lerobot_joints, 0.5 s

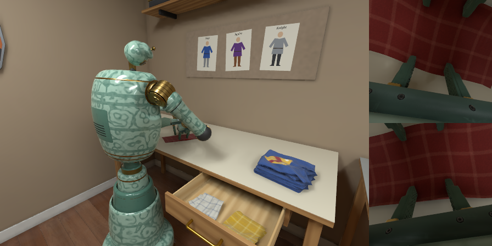R joints 44 26 -61 105 74 -94 25, 437 -38 824, 16 34 -93, 91 -43 0, 53. L joints 62 20 -70 79 101 -98 -33, 486 55 825, -11 -26 -96, -91 42 -1, 53. Torso joints 332. Base. Camera -505 -884 1320, 72 63 -29, 66 -75 -1
{"right_j1.pos": 43.9, "right_j2.pos": 25.5, "right_j3.pos": -60.5, "right_j4.pos": 104.8, "right_j5.pos": 73.8, "right_j6.pos": -93.6, "right_j7.pos": 25.3, "right_grip.pos": 48, "left_j1.pos": 61.7, "left_j2.pos": 20.2, "left_j3.pos": -70.0, "left_j4.pos": 79.0, "left_j5.pos": 100.6, "left_j6.pos": -97.5, "left_j7.pos": -33.3, "left_grip.pos": 48, "t1.pos": 332.5, "forward.pos": 0.0, "left.pos": 0.0, "turn_left.pos": 0.0}

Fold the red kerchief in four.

{"right_j1.pos": 43.5, "right_j2.pos": 25.5, "right_j3.pos": -60.6, "right_j4.pos": 104.3, "right_j5.pos": 73.1, "right_j6.pos": -92.9, "right_j7.pos": 24.7, "right_grip.pos": 48, "left_j1.pos": 61.1, "left_j2.pos": 20.0, "left_j3.pos": -70.1, "left_j4.pos": 78.4, "left_j5.pos": 99.8, "left_j6.pos": -96.8, "left_j7.pos": -34.1, "left_grip.pos": 48, "t1.pos": 332.4, "forward.pos": 0.0, "left.pos": 0.2, "turn_left.pos": 0.0}
